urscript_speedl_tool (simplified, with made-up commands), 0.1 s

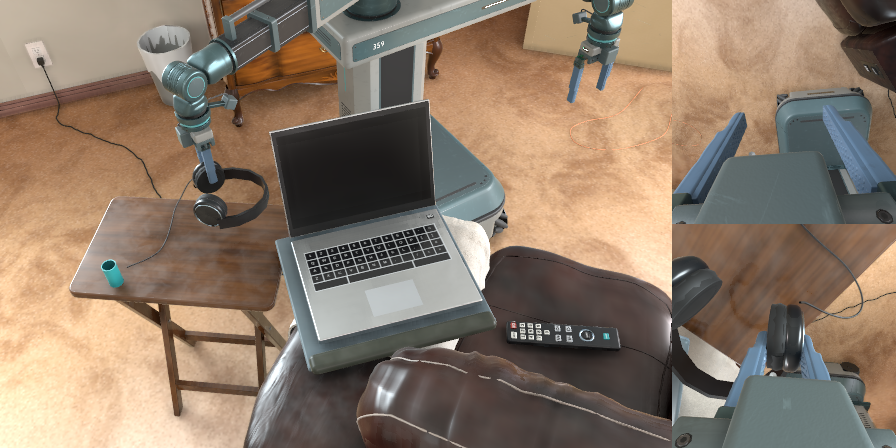R -324 968 1044, 0 100 0, -50 0 87, 30. L 549 967 1280, 0 100 0, -88 0 -48, 80. Camera 1734, -4 74 67, 100 5 0

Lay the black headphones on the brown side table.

right: speedl(in_tool([0.018, -0.015, -0.001, 0.00, 0.00, 0.00]), a=5)
right: rq_move(255)
left: speedl(in_tool([0.000, 0.000, 0.000, 0.00, 0.00, 0.00]), a=5)
left: rq_move(0)
